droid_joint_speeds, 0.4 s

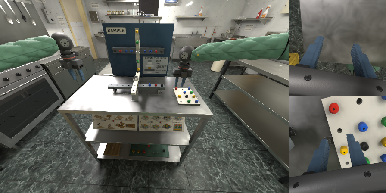R joints 120 47 -120 108 -73 77 -124, 745 -237 80, 0 0 -100, -3 -100 0, 32. L joints 107 67 -94 106 99 -98 -149, 724 442 142, 0 0 -100, -14 -99 0, 50. Torso joints 538. Camera 149 2 431, 80 1 -60, 1 -100 0

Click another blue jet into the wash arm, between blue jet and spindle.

[-0.05, 0.17, -0.09, 0.04, -0.12, -0.05, -0.12, 0.71, 0.00, 0.00, 0.00, 0.00, 0.00, 0.00, 0.00, 0.54, -0.001]
